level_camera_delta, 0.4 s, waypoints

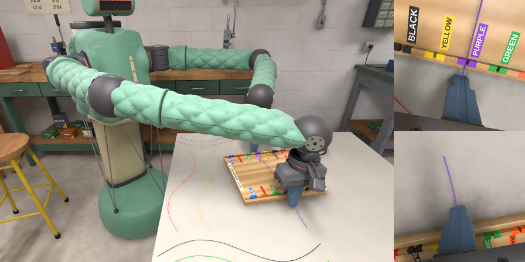R 251 454 434, 0 100 0, -99 0 -17, 0. L 206 457 696, 0 100 0, -99 0 -17, 0. Camera 1295, -1 47 88, 100 2 0

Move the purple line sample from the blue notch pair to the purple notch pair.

R499498499499499500500 L500500500499500500500
